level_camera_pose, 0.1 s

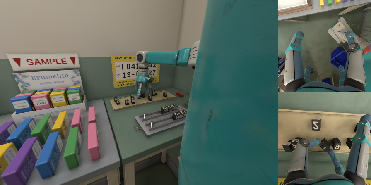R 24 249 607, 0 100 -1, -95 0 31, 31, tips 0 -22 123, 96 0 109, 0 22 123, -92 0 112. L -351 -61 -95, 0 100 0, 50 0 86, 126, tips 0 73 123, 73 0 123, 0 -73 123, -73 0 123. Base. Head -60 22. Camera 284, 0 37 93, 100 0 0
R506562402500600499405500531031t500500500i500500500m500500500r500500500 L412485226500600500550500586126t500500500i500500500m500500500r500500500 B500500500 E500500

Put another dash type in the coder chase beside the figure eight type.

R506562402500600499405500531026t500505500m500497501r496500496
